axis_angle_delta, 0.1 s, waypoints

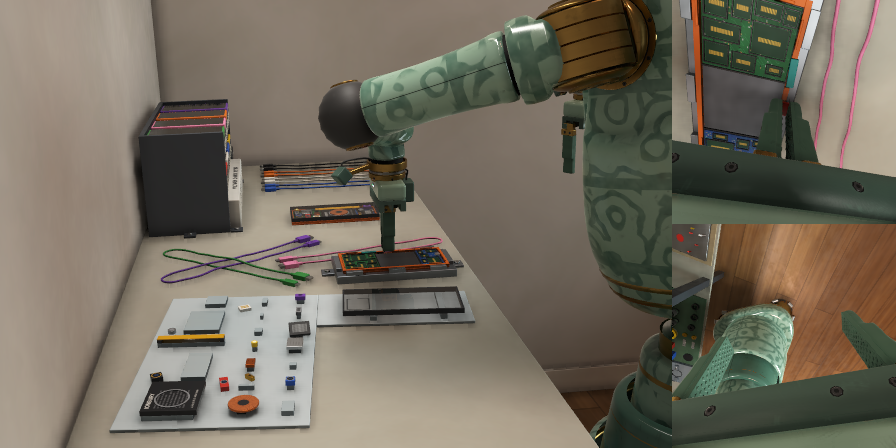R 379 -255 890, -1 0 -100, 0 -100 0, 110. L 506 159 795, 0 0 -100, 82 -57 0, 6. Base. Camera -504 1121 1285, 73 -61 -31, -65 -76 -3

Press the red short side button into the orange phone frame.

right position: 0.0 0.1 0.1; rotation: 0.08 -1.00 -0.05 0.7
left position: 0.0 0.0 0.0; gripper: 0.5
base: 0.0 0.0 0.0
